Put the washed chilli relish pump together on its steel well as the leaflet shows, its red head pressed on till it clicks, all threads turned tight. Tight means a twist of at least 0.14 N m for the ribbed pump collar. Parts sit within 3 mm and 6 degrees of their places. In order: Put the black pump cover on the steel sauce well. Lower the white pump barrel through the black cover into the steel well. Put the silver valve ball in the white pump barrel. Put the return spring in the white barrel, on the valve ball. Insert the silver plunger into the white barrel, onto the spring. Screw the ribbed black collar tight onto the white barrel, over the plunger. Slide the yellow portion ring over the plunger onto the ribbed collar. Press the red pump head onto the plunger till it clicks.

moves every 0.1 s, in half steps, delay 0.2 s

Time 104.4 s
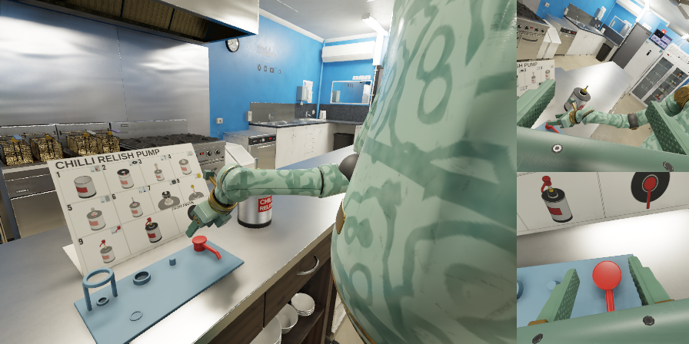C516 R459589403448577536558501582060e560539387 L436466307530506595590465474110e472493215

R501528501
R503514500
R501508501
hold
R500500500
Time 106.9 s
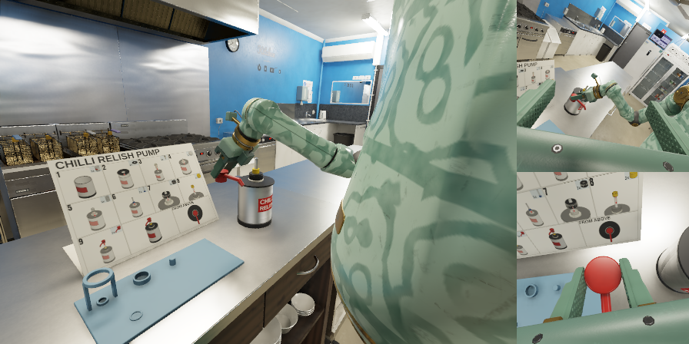C516 R474549418447577535558502582040e568537394 L436466307530506595590465474110e472493215

R572464567e555478535
R573470568e563476532
R572478567e565474525
R572484567e564476516
R567490563500500500500e560478509
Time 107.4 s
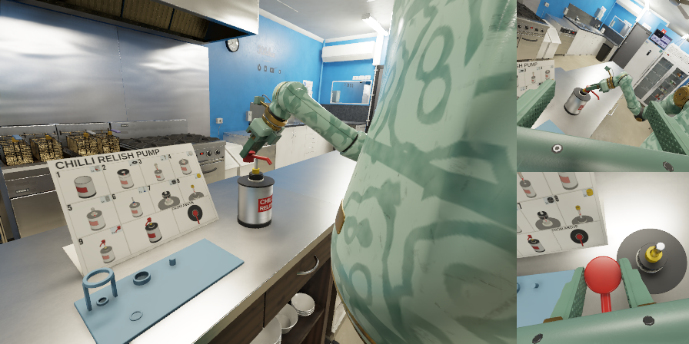C516 R493539435448578535557502582040e582532402 L436466307530506595590465474110e472493215

R551496548e544486503
R534498531e525492499
R516500515
R506500503
hold
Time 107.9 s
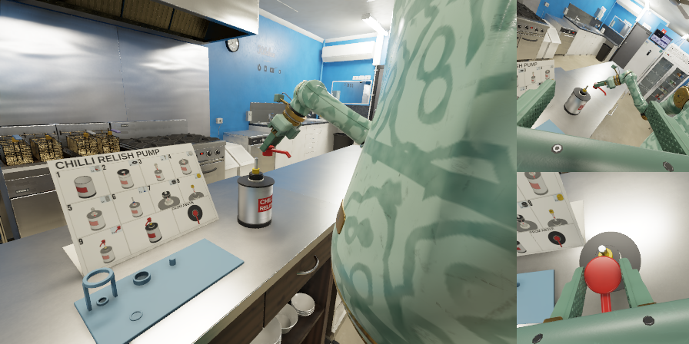C516 R507537447447578534557502582040e595528405 L437466307530506595590465474110e472493215

hold
R488500508
R471502517500498500500
R458504524500496500500
R454506526500496500500e460498523
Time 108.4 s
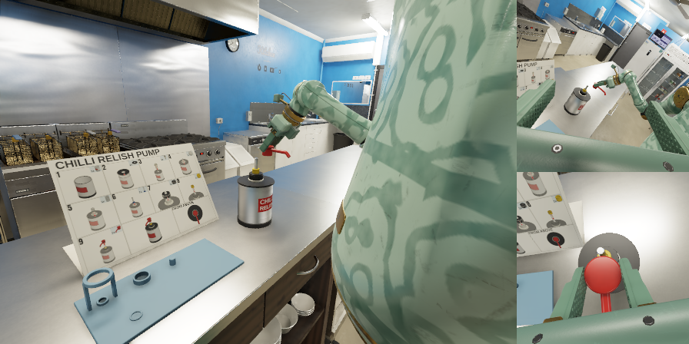C516 R505537448448578535557502582040e595527405 L437466307530506595590465474110e472493215

R467514518500496500500e471504508
R485520508
R496522502
R501520499
R501520499
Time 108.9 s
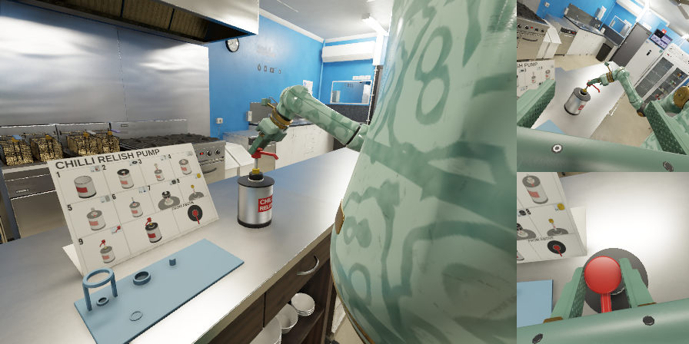C516 R497541453447578533554502584040e587527409 L436466307530506595590465474110e472493215

R501520499
R501518499499500499500
R500520497497500497500
R500526497496500496500
R500532497494500495500
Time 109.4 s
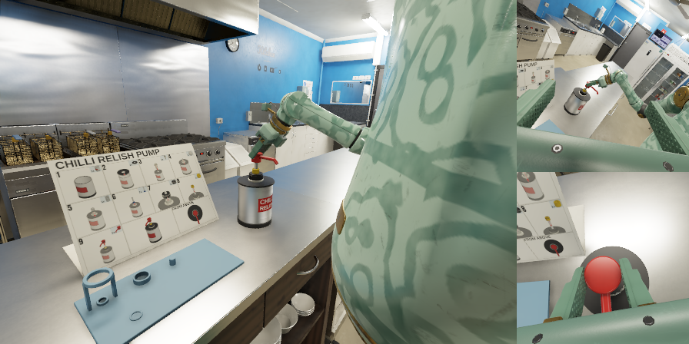C516 R497544453446577534555501584040e588528407 L437466307530506595590466474110e472493215

hold
R500530497
R500524497e496506493
R499518499494498497500
R499510499496498499500
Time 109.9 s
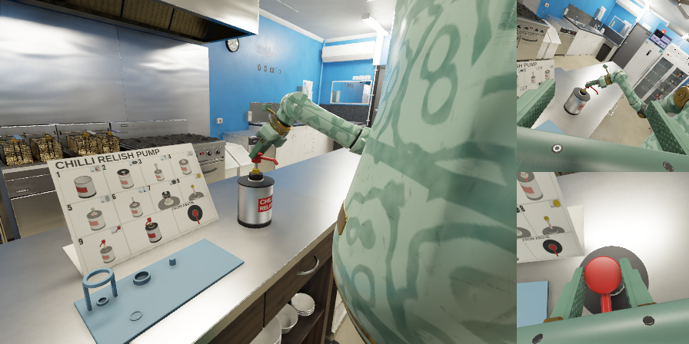C516 R497544453447577535555500584040e588528407 L437466307530506595590466474110e472493215

R499504499497500500500
R499502499
hold
hold
R499500499
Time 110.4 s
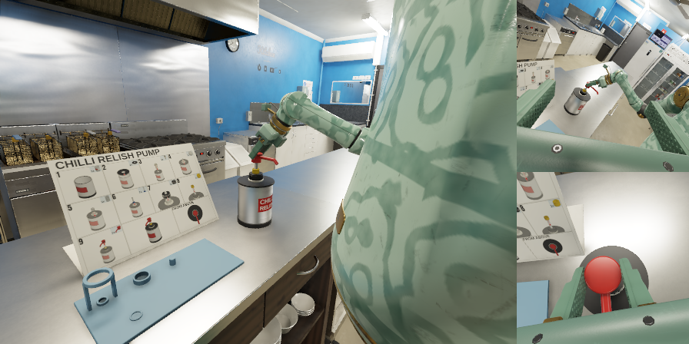C516 R497544453447578534555501584040e588528407 L436466307530506595590465474110e472493215

R500496500
R500494503500500500500
R502494504
R501496501
hold
hold
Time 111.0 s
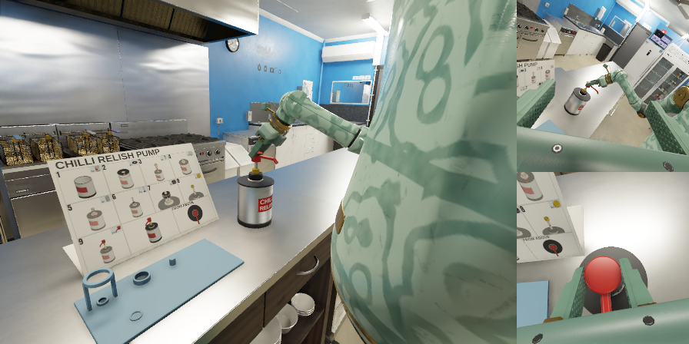C516 R497544454447578534555501584040e588528408 L436466307530506595590465474110e472493215

hold
R500492500
R500484500
R500482500
R501484501
R501488499
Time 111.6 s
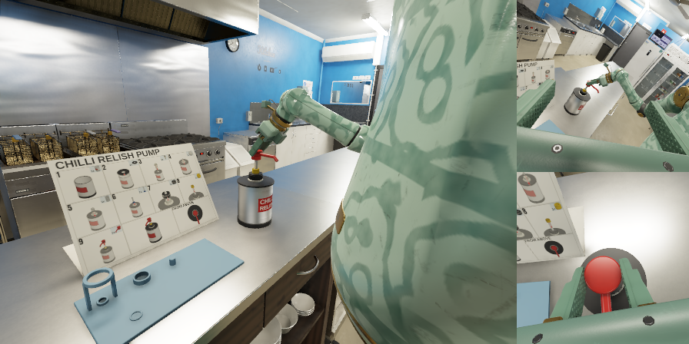C516 R497541454447578534555501584040e587527409 L436466307530506595590465474110e472493215

R501494499
hold
hold
hold
R500506500e497508492
R500510500
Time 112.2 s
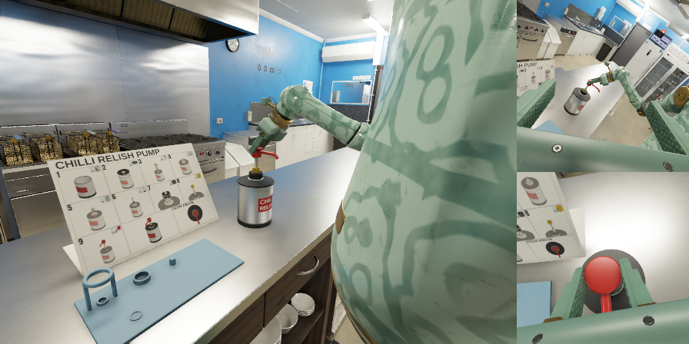C516 R497540454447578534555500584040e587526410 L436466307530506595590465474110e472493215

R501512499
R501514499
R500516500
R500514500500500500516
R501508499
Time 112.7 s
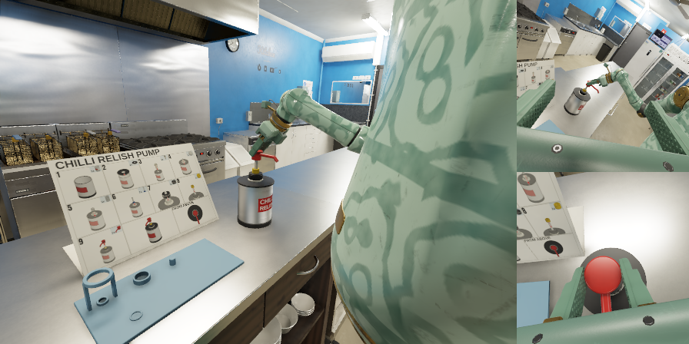C516 R497543454447578534555501584040e587528408 L436466307530506595590465474110e472493215

hold
hold
R501496499
R504484498
R505466494
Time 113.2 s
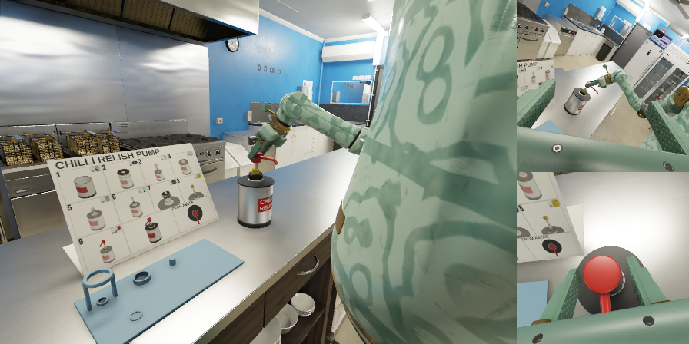C516 R497545454447578534555501584056e588528407 L436466307530506595590465474110e472493215

R500446473e493492513
R491434451e485492516
R473450429e472498512
R459474412500500500500e459508503
R453486407e449514493
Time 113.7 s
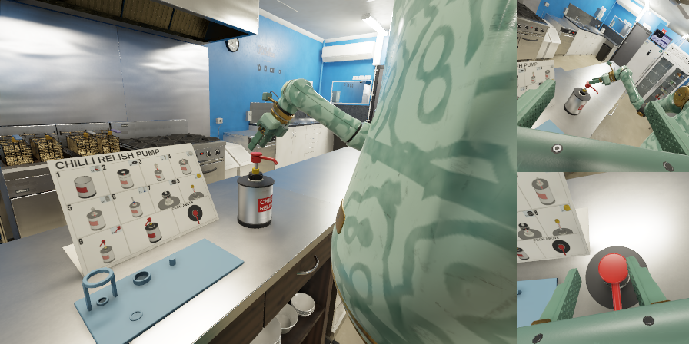C516 R497534448447578534555500584056e587526410 L437466307530506595590465474110e472493215

R454488411e443516488
R465490432
R477494457
R489498479
hold
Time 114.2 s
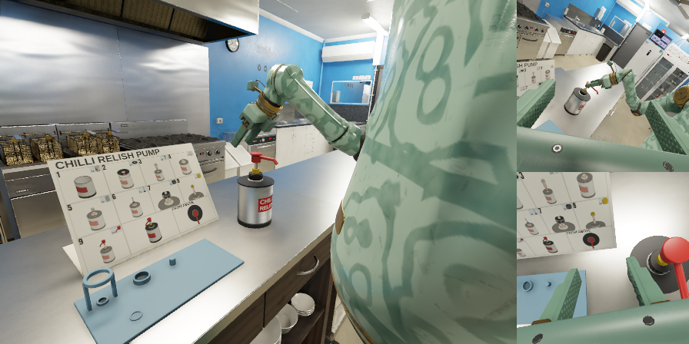C516 R486530426447578534555500583056e574529409 L436466307530506595590465474110e472493215

hold
hold
hold
hold
hold
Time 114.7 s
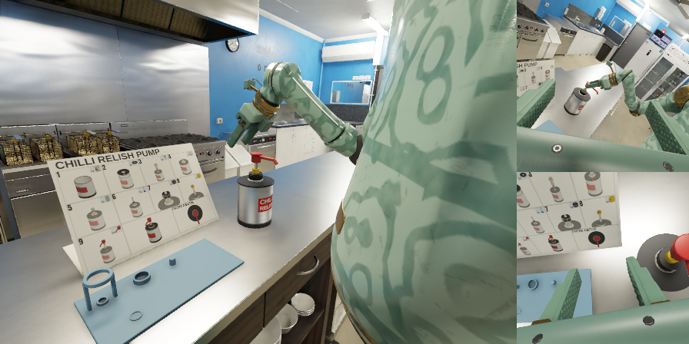C516 R485530423447578534555501584056e572530408 L436466307530506595590465474110e472493215

hold
hold
hold
hold
hold
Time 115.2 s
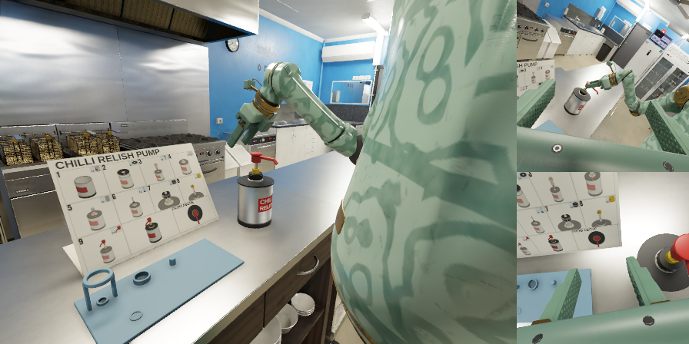C516 R485530423447578534555501584056e572530408 L436466307530506595590465474110e472493215

done
